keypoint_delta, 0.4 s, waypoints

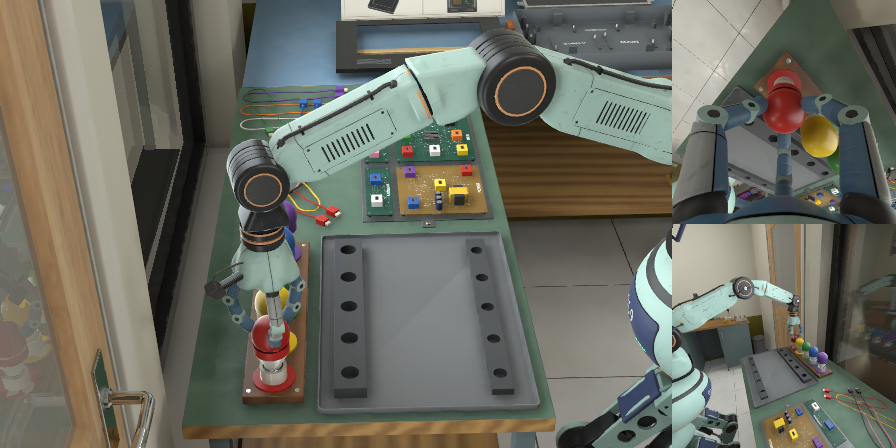R -124 943 1141, -1 100 0, -27 0 96, 44, tips 0 -29 146, 26 15 146, -27 16 146. Base. Camera 1061, -2 56 83, 100 3 0

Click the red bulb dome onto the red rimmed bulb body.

R499517500497501514505501487t500515494i481487491m520489491
